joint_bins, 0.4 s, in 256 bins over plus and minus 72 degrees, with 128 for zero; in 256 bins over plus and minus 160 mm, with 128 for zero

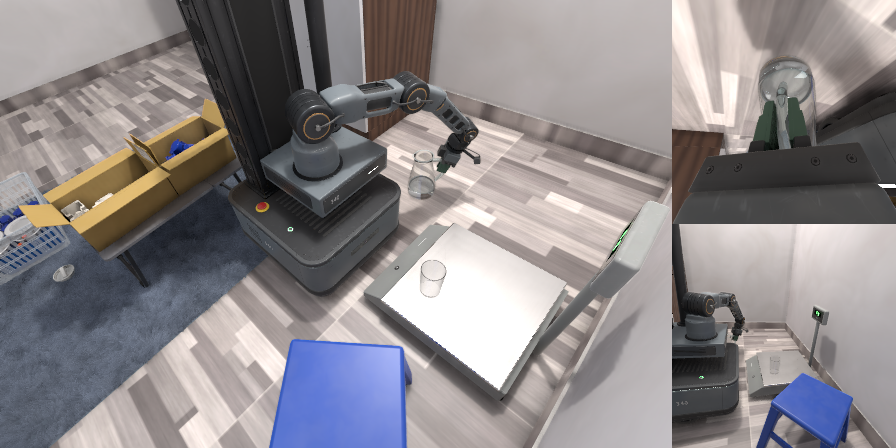R joints -69 88 49 11 58 29, 227 501 148, -26 -17 -95, 54 -84 0, 13. Torso joints 8. Camera 742 -488 1044, -53 41 -74, 70 70 -11

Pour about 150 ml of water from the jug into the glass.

133 97 168 117 114 111 0 128
